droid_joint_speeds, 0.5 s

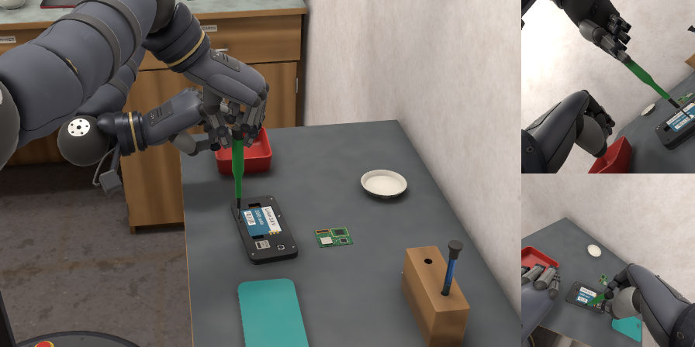R joints 42 43 -78 125 15 -78 72, 422 -102 1031, -1 0 -100, 99 17 -1, 3, tips 15 35 125, 15 61 125, 7 45 62, -10 43 56, -22 42 51. L joints 30 4 -110 77 -53 -115 108, 408 9 963, 78 31 -54, -55 -5 -83, 0, tips 21 -44 80, 18 -46 124, 6 -43 74, -10 -40 66, -22 -39 59. Torso joints 920. Base. Camera 509 -868 1489, -6 83 -56, 100 7 -1

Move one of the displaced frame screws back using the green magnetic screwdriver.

[0.01, 0.01, 0.00, -0.05, 0.02, 0.06, -0.02, 1.00, 0.000, 0.000, 0.000, 0.000, 0.000, 0.000, 0.000, 0.000, 0.000, 0.000, 0.000, 0.000, 0.000, 0.000, 0.000, 0.00, 0.00, 0.00, -0.01, 0.00, 0.00, 0.00, 1.00, 0.000, 0.000, 0.000, 0.000, 0.000, 0.000, 0.000, 0.000, 0.000, 0.000, 0.000, 0.000, 0.000, 0.000, 0.000, 0.002, 0.000, 0.000, 0.000]
